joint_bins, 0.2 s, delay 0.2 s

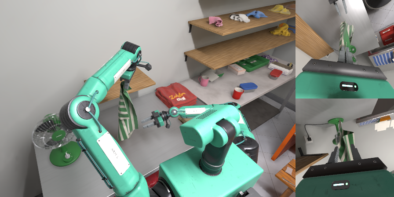R joints 73 45 -85 108 -60 19 -45, 587 -2 1105, 22 94 -28, -97 23 1, 40. L joints 144 19 -115 80 -52 94 100, 582 98 1435, 20 7 -98, -74 67 -10, 2. Torso joints 713. Base. Camera -175 382 1974, 70 -38 -61, -47 -88 1

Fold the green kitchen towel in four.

129 121 124 124 125 124 131 92 128 128 128 128 128 128 128 0 128 128 128 128
